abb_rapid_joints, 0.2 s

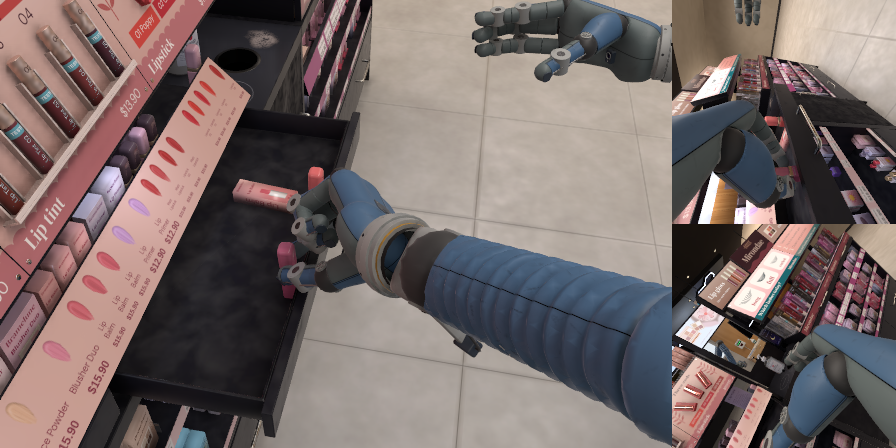R joints 130 48 -8 138 -32 88 63, 610 -425 199, 86 51 -6, 50 -86 -12, 154, tips 26 -17 196, 37 167 199, 7 168 200, -22 168 194. L joints 105 16 46 83 -20 9 -100, 873 -24 76, 73 -3 -68, -2 100 -7, 6, tips 26 -53 198, 29 -98 200, 11 -70 109, -19 -66 97. Torso joints 335. Camera 703 557 773, 14 -68 -72, -98 -20 0
T_ROB_R: MoveAbsJ [130.1,48.4,-7.8,138.2,-32.4,87.6,63.5], vmax, fine, tool0;
T_ROB_R: g_MoveTo 153.6;
T_ROB_R: Set_thumb [26.3,-17.3,196.4];
T_ROB_R: Set_index [37.1,167.0,198.5];
T_ROB_R: Set_middle [7.0,167.8,199.6];
T_ROB_R: Set_ring [-22.1,168.4,193.7];
T_ROB_L: MoveAbsJ [105.3,16.0,45.6,83.4,-20.4,9.3,-99.6], vmax, fine, tool0;
T_ROB_L: g_MoveTo 5.5;
T_ROB_L: Set_thumb [26.2,-52.6,197.6];
T_ROB_L: Set_index [28.9,-97.7,199.8];
T_ROB_L: Set_middle [11.3,-70.3,109.1];
T_ROB_L: Set_ring [-18.9,-66.5,96.8];
Set_torso [335.2];

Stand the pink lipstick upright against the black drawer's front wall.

T_ROB_L: MoveAbsJ [105.3,16.1,45.6,83.6,-20.4,9.3,-99.6], vmax, fine, tool0;
T_ROB_L: g_MoveTo 5.3;
T_ROB_L: Set_thumb [26.2,-51.6,197.6];
T_ROB_L: Set_index [28.9,-98.7,199.8];
T_ROB_L: Set_middle [11.2,-70.4,109.3];
T_ROB_L: Set_ring [-18.9,-66.4,95.9];
